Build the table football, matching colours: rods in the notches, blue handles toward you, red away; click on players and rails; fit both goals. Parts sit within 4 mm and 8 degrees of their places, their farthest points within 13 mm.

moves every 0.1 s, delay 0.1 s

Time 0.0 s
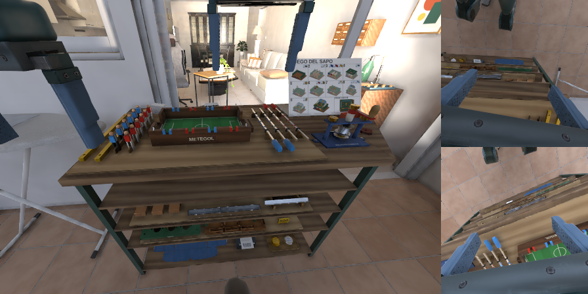C535 R512508322501600500400501508110e562477271 L446525290500600500400500509110e390483242 E505534

hold
R500498500 L500498500
R500493500e500493500 L500493500e500493500
R500486500e500485500 L500486500e500485500
R500480500e500480500 L500480500e500480500
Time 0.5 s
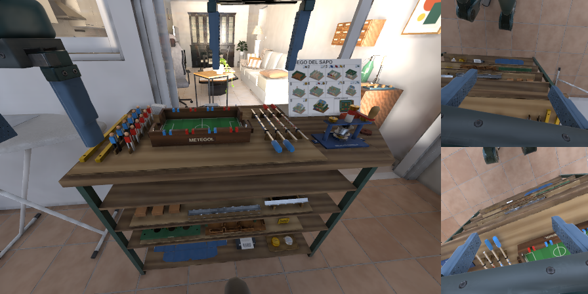C535 R512508322501600500400501508110e562477271 L446524290500600500400500509110e390483242 E505534

R500475500e498479500 L500476500e501478500
R500474500e498479500 L500474500e501478500
R500477500e499479500 L500477500e501479500
R500480500e500480500 L500480500e500479500
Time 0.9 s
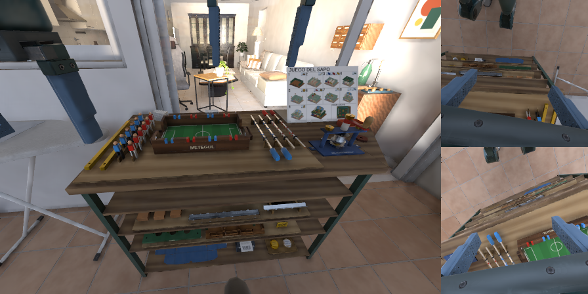C535 R512506322500600500400500508110e561477271 L446523290500600500400500509110e391483242 E505534

R500480500e500480500 L500480500e500479500
R500480500e501480500 L500480500e500480500
R500481500e501480500 L500481500e500480500
R500481500e500480500 L500480500e500480500
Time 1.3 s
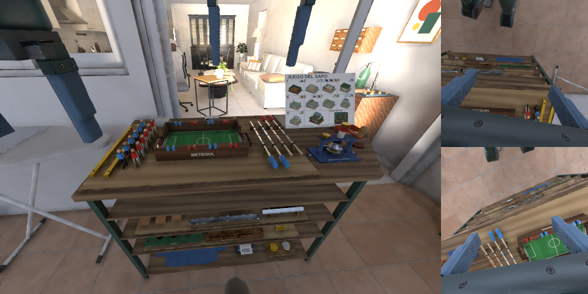C535 R512506322500600500400500508110e561477271 L446523290500600500400500509110e391483242 E505534

R500480500e500480500 L500480500e500480500
R500480500e500480500 L500481500e500480500
R500481500e501480500 L500482500e499480500
R500485500e502479500 L500484500e498481501
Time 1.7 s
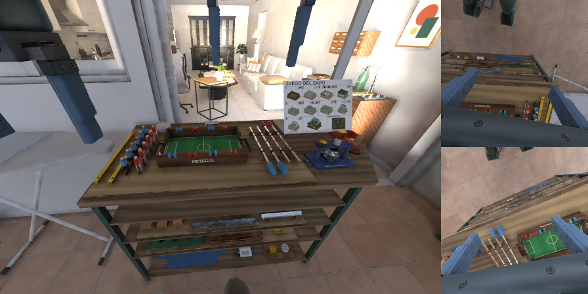C535 R512507322501600500400501508110e561477271 L446523290500600500400500509110e391483242 E505534

R500491500e503484500 L500490500e498486501
hold
hold
hold
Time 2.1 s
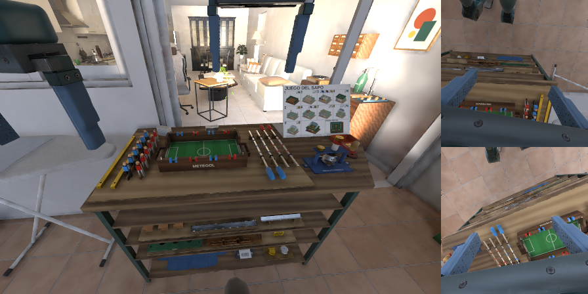C535 R512509322501600500400501508110e562477271 L446525290500600500400500509110e390483242 E505534

hold
hold
R500499500 B502499505
B508498515
B515497528
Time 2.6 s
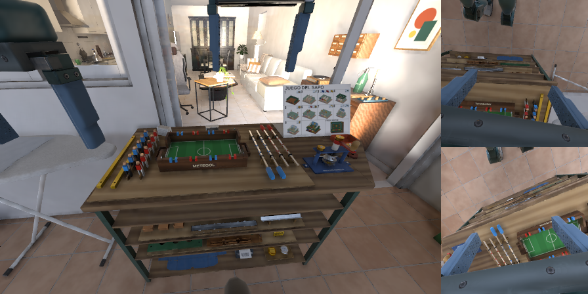C534 R512508322501600500400500508110e562477273 L446525290500600500400500509110e390483242 E505534

B521496540
B526495551
B531495560
B535494568
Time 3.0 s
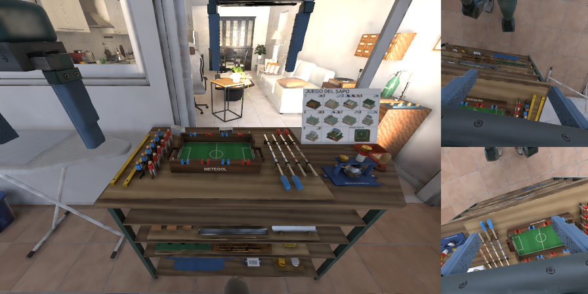C534 R512508322501600500400501508110e561477275 L446525290500600500400500509110e390483241 E505534

B538494573
B540494575
B540494576
B538494575
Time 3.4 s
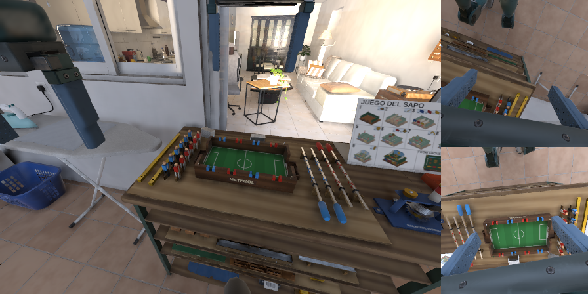C535 R512508322501600500400501508110e561477275 L446525290500600500400500509110e390483241 E505534

B536494571
B534494565
B530495557
B524496548
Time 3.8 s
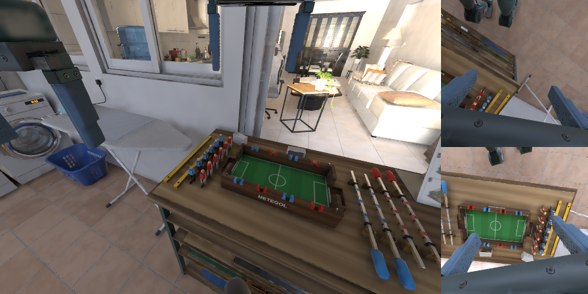C535 R512508322501600500400501508110e561477274 L446525290500600500400500509110e390483241 E505534

B518497537
B512497525
B506498511
hold
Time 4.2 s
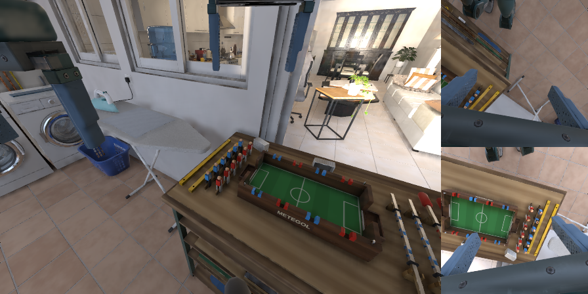C535 R512508322501600500400501508110e562477271 L446525290500600500400500509110e390483242 E505534

hold
hold
hold
hold
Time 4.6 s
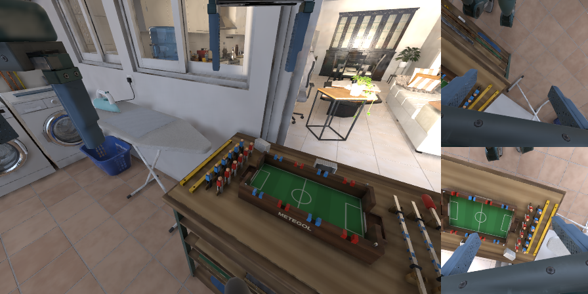C535 R512508322501600500400501508110e562477271 L446525290500600500400500509110e390483242 E505534

hold
hold
E496501
E476503
E446507
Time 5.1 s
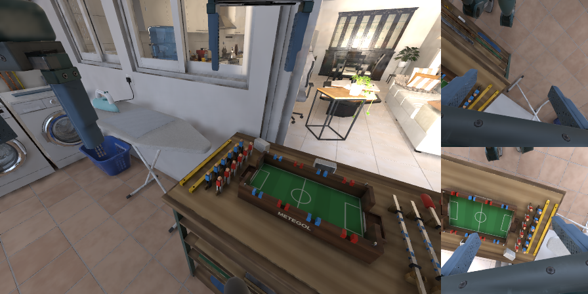C535 R510508322501600500400501506110e561477273 L445525289500600500400500507110e390483239 E503535

E418511
E407512
E419511
E448507
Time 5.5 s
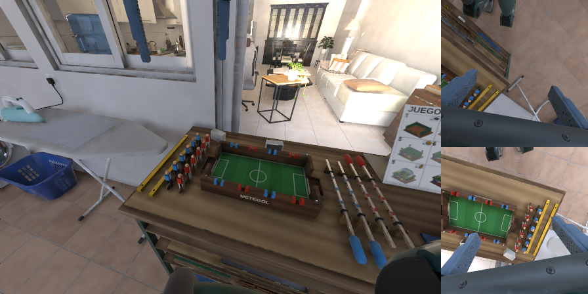C537 R476507320500600500404500471110e541476292 L427523266500600500404500472110e392482201 E483537

hold
hold
hold
hold
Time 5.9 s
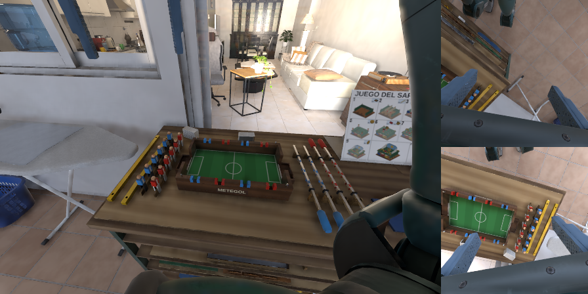C538 R468507318500600500407501462110e535475295 L423523260500600500407500463110e395482192 E478538

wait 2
R510507503501493500460
R520515506501486500460
R526518507501483500460
R527519508501482500460
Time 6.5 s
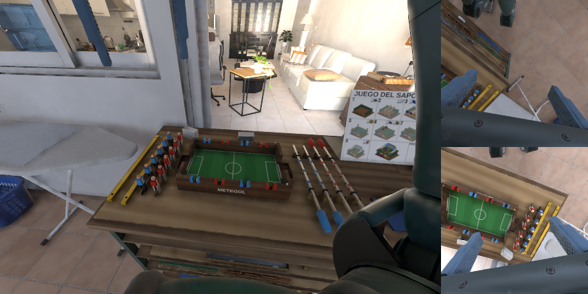C538 R473511320500600502413501450094e544476299 L423523260500600500407500463110e395482192 E478538

R526520508501482499460e531506509
R527520507502481499460e529506507
R527520507502481499460
R527520508501482499464
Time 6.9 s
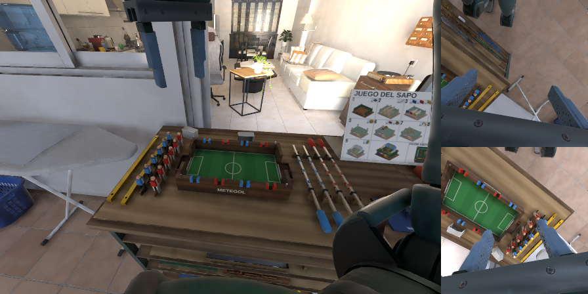C538 R485520323500600504431503428058e558480303 L423523260500600500407500463110e395482192 E478538

R527520508501482499500
R527520508501481499500
R527520508501481499500e527513505
R527520508502482498500
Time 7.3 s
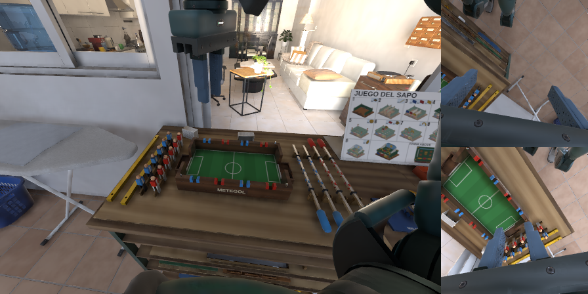C538 R497529327500600506454505411027e570486307 L423523260500600500407500463110e395482192 E478538

R528519507502482498500
R527519507501481498500
R527520508501481498500
R527520508501482498500
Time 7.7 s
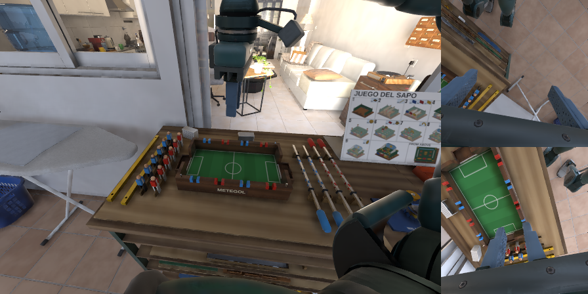C538 R508537330501600508481508402027e582494308 L423523260500600500407500463110e395482192 E478538

R528520508501482498500e526519498
R528520508502481498500e525519496
R527520508502481498500e524520496
R527520507501482498500e523522496
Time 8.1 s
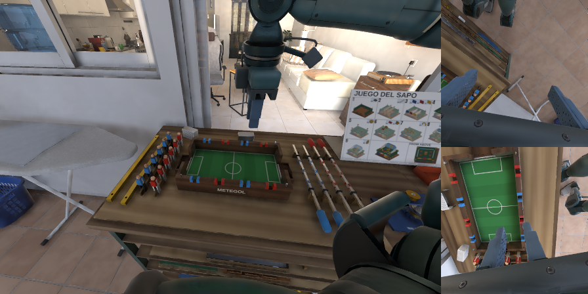C538 R521546334501599511509511401027e593503307 L423523260500600500407500463110e395482192 E478538

R527520508501482497500e523521494
R527520508501481497500
R527520507501481497500
R528520507501481497500
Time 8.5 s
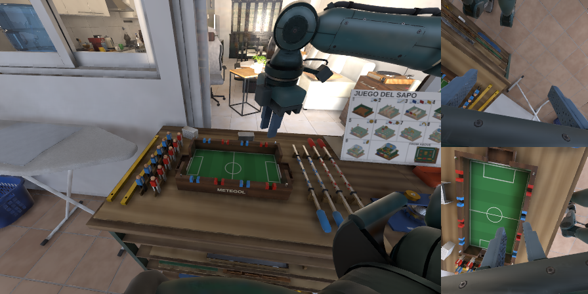C538 R532555337501599512537511408027e603513304 L423523260500600500407500463110e395482192 E478538

R528520508502482497500
R527520508502482497500
R527519508501481497500
R528520508501481497500
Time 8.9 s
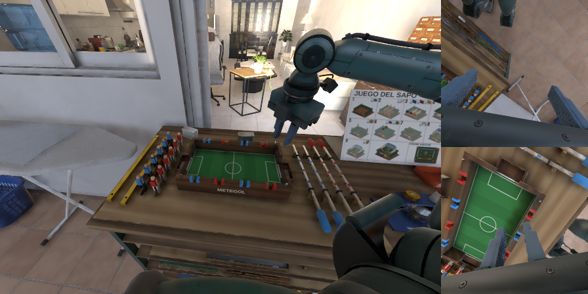C538 R544564340501599515561511422027e611523299 L423523260500600500407500463110e395482192 E478538

R528520507501482497500
R527520507501482496500
R527520508501481496500
R527520508501481497500
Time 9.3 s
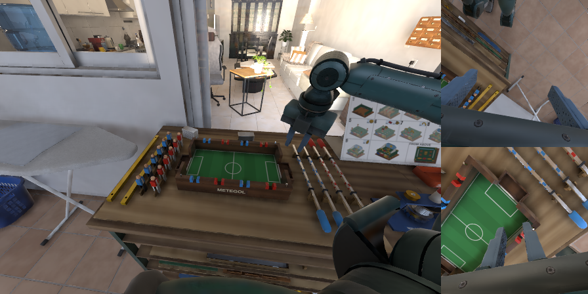C538 R556572344502599517581508442027e617533292 L423523260500600500407500463110e395482192 E478538

R527520507501481496500
R527519507501482496500
R527520508501482496500
R527520508501482496500
